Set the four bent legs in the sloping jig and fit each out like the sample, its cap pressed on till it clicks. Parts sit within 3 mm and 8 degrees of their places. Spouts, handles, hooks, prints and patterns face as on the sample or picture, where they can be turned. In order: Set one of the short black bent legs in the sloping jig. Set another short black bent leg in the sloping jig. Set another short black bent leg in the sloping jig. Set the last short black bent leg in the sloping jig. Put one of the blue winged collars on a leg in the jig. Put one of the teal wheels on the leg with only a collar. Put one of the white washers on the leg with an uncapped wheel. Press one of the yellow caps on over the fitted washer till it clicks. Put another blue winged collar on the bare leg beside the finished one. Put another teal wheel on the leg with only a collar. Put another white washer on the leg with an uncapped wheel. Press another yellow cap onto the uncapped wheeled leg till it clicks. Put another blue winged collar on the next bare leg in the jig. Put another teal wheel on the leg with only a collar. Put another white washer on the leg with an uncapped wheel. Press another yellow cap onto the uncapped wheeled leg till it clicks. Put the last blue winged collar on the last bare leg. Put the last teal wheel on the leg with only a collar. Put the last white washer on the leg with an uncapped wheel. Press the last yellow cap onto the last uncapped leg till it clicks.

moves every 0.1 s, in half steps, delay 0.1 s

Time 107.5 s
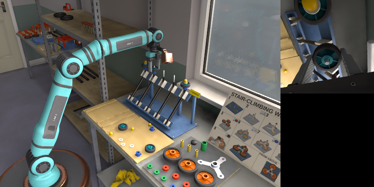C529 R516669632500600500579500561055

hold
hold
hold
R497496500500500500514
hold
hold
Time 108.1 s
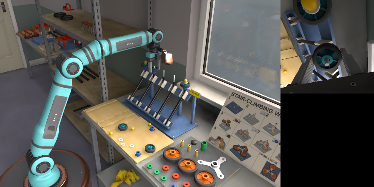C529 R516670632500600500579500561069

R497498500
R497484500
R497462500
R485436491
R466422476
R439434451
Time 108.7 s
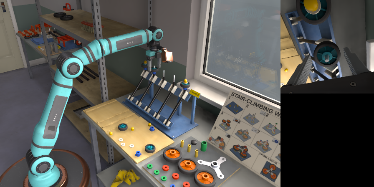C529 R516664631500600500579500561069

R419464426
R413506405500500500469
R421538389
R433560385
R442570380
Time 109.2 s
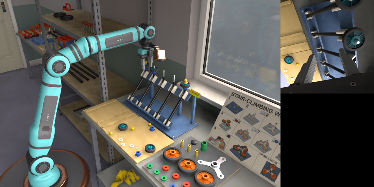C529 R501661615500600500579500561038

R447574381
R447574381
R447572381
R447572381
R448574378
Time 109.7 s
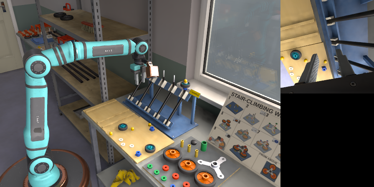C529 R491677591500600500579500561038

R449574380
R449574380
R449574380
R449574380
R449574380
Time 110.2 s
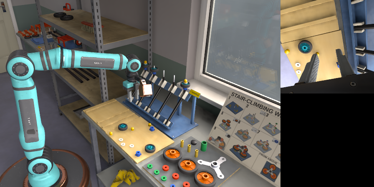C529 R481693566500600500579500561038

R447574381
R447574381
R447574381
R449574380
R452566390
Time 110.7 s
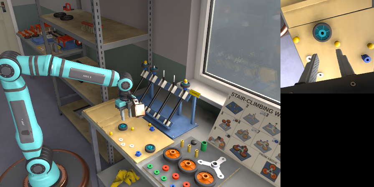C529 R472708542500600501579500561038

R461556408
R472538435
R483522462
hold
hold
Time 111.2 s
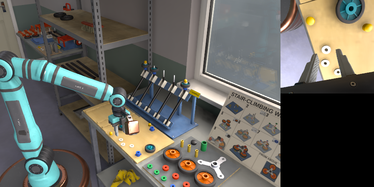C529 R466718527500600500579500561038

hold
hold
R500512500
R500528500
R500544500
R499548498
